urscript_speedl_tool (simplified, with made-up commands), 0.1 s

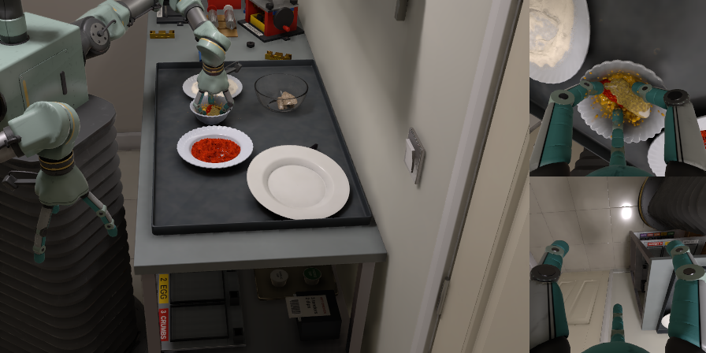R -345 878 1019, 0 100 0, 45 0 89, 142, tips 0 -82 147, 71 41 147, -71 41 147. L -122 1066 1814, -4 97 22, 93 11 -34, 47, tips 0 32 146, 27 -16 147, -27 -15 146. Base. Camera 1108, 2 59 81, 100 -3 0

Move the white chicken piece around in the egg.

right: speedl(in_tool([0.000, 0.000, 0.000, 0.00, 0.00, 0.00]), a=5)
right: rq_move(0)
right: set_thumb([0.000, 0.000, 0.000])
right: set_index([0.000, 0.000, 0.000])
right: set_middle([0.000, 0.000, 0.000])
left: speedl(in_tool([-0.002, 0.001, 0.017, 0.00, 0.00, 0.00]), a=5)
left: rq_move(170)
left: set_thumb([0.000, 0.000, 0.000])
left: set_index([0.000, 0.000, 0.000])
left: set_middle([0.000, 0.000, 0.000])
set_base([0.000, 0.000, 0.00])
